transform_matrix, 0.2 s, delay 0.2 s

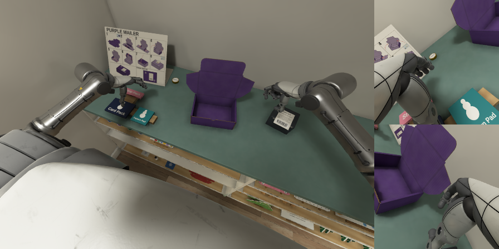R 669 -144 195, 5 6 -100, 68 73 8, 29, tips 15 19 123, 16 83 124, 7 47 80, -11 43 71. L 494 488 145, 4 -10 -99, -98 19 -6, 104, tips 7 24 126, 25 -126 127, 6 -126 127, -11 -126 123. Base. Head 24 57. Camera 119 29 701, 49 21 -84, 40 -92 0
right matrix: -0.730 0.682 0.054 0.669 0.684 0.727 0.058 -0.144 0.001 0.079 -0.997 0.195; gripper: 0.029; thumb: 0.015 0.019 0.123; index: 0.016 0.083 0.124; middle: 0.007 0.047 0.080; ring: -0.011 0.043 0.071
left matrix: -0.198 -0.979 0.041 0.494 -0.976 0.193 -0.098 0.488 0.088 -0.059 -0.994 0.145; gripper: 0.104; thumb: 0.007 0.024 0.126; index: 0.025 -0.126 0.127; middle: 0.006 -0.126 0.127; ring: -0.011 -0.126 0.123
base: 0.000 0.000 0.000
head: 0.411 1.001

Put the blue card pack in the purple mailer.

right matrix: -0.670 0.740 0.063 0.666 0.742 0.668 0.056 -0.144 -0.001 0.084 -0.996 0.199; gripper: 0.030; middle: 0.007 0.046 0.079
left matrix: -0.035 -0.999 0.034 0.469 -0.994 0.031 -0.101 0.579 0.100 -0.037 -0.994 0.127
